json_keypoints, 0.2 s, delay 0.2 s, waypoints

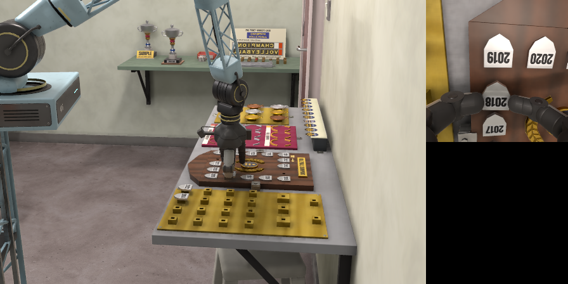R 629 202 29, 2 11 -99, 19 98 11, 29, tips 0 -28 158, 30 106 171, 0 24 160, -30 102 173. Base. Camera 469 -1408 651, 6 95 -30, 100 -7 0
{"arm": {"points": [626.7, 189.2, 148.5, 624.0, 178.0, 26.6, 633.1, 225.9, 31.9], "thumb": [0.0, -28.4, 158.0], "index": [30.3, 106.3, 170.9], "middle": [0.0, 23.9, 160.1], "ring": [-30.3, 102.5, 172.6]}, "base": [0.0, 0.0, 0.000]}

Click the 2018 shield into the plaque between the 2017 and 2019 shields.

{"arm": {"points": [625.5, 188.7, 141.9, 625.2, 185.4, 20.7, 631.7, 219.3, 24.7], "thumb": [0.0, -26.9, 156.8], "index": [30.3, 106.2, 171.0], "middle": [0.0, 20.3, 158.5], "ring": [-30.3, 103.0, 172.0]}, "base": [0.8, 0.0, 0.000]}
